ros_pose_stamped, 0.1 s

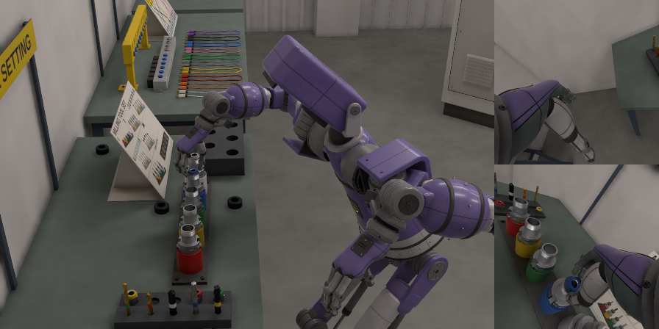R 372 -431 162, 0 1 -100, 99 14 0, 38, tips 15 20 124, 24 73 125, 6 73 125, -10 41 64. L 335 429 322, 0 0 -100, -99 -17 0, 96, tips 15 12 123, 21 -106 124, 4 -106 125, -13 -107 122. Base. Camera 923 1281 1217, -34 -79 -50, -91 40 -1
right_pose: {position: {x: 0.3718, y: -0.4310, z: 0.1620}, orientation: {x: -0.658, y: -0.753, z: -0.004, w: 0.005}}
right_gripper: {position: 0.0381}
right_thumb: {thumb_x: 0.0147, thumb_y: 0.0200, thumb_z: 0.1243}
right_index: {index_x: 0.0237, index_y: 0.0730, index_z: 0.1254}
right_middle: {middle_x: 0.0063, middle_y: 0.0732, middle_z: 0.1249}
right_ring: {ring_x: -0.0099, ring_y: 0.0408, ring_z: 0.0644}
left_pose: {position: {x: 0.3347, y: 0.4289, z: 0.3222}, orientation: {x: -0.765, y: 0.644, z: -0.002, w: 0.001}}
left_gripper: {position: 0.0960}
left_thumb: {thumb_x: 0.0151, thumb_y: 0.0120, thumb_z: 0.1231}
left_index: {index_x: 0.0211, index_y: -0.1057, index_z: 0.1242}
left_middle: {middle_x: 0.0040, middle_y: -0.1062, middle_z: 0.1253}
left_ring: {ring_x: -0.0125, ring_y: -0.1069, ring_z: 0.1215}
base: {forward: 0.0000, left: 0.0000, turn_left: 0.000}

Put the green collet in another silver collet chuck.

right_pose: {position: {x: 0.3718, y: -0.4310, z: 0.1745}, orientation: {x: -0.658, y: -0.753, z: -0.004, w: 0.004}}
right_gripper: {position: 0.0453}
right_thumb: {thumb_x: 0.0152, thumb_y: 0.0160, thumb_z: 0.1243}
right_index: {index_x: 0.0237, index_y: 0.0770, index_z: 0.1255}
right_middle: {middle_x: 0.0063, middle_y: 0.0772, middle_z: 0.1249}
right_ring: {ring_x: -0.0099, ring_y: 0.0409, ring_z: 0.0648}
